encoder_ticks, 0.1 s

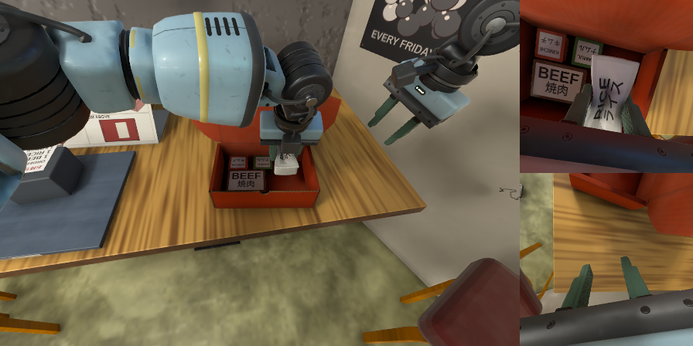R joints 151 51 -111 99 -74 72 -76, 571 -256 183, 18 19 -97, 84 49 25, 41. L joints 138 1 -104 79 -88 77 78, 567 -55 115, 24 2 -97, 1 -100 -2, 39. Torso joints 290. Base. Head 0 50. Camera 226 0 456, 64 0 -77, 0 -100 0
3764,2625,785,3178,1209,2872,1187,41,3618,2056,861,2944,1047,2922,2938,39,290,0,0,2048,2048,2618

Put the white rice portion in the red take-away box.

3765,2624,786,3179,1209,2872,1189,41,3604,2021,860,2902,1041,2917,2930,39,290,0,0,2048,2048,2618
